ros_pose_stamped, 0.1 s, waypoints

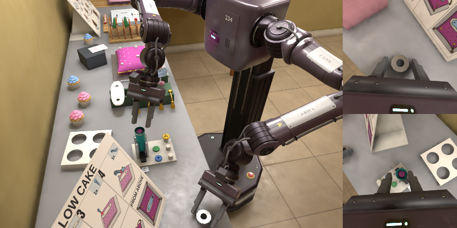R 582 160 160, 42 32 -85, 60 -80 0, 39. L 549 472 20, 69 24 -68, 32 -95 0, 57. Base. Camera 816 735 740, -39 -64 -66, -85 52 -1
right_pose: {position: {x: 0.5815, y: 0.1596, z: 0.1603}, orientation: {x: -0.912, y: -0.304, z: -0.261, w: 0.087}}
right_gripper: {position: 0.0385}
left_pose: {position: {x: 0.5489, y: 0.4722, z: 0.0197}, orientation: {x: -0.906, y: -0.148, z: -0.392, w: 0.066}}
left_gripper: {position: 0.0574}
base: {forward: 0.0000, left: 0.0000, turn_left: 0.000}

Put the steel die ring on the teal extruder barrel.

right_pose: {position: {x: 0.5091, y: 0.1512, z: 0.1513}, orientation: {x: -0.881, y: -0.326, z: -0.323, w: 0.120}}
left_pose: {position: {x: 0.5478, y: 0.4715, z: 0.0204}, orientation: {x: -0.906, y: -0.146, z: -0.392, w: 0.065}}
left_gripper: {position: 0.0317}
base: {forward: -0.0002, left: 0.0000, turn_left: 0.000}
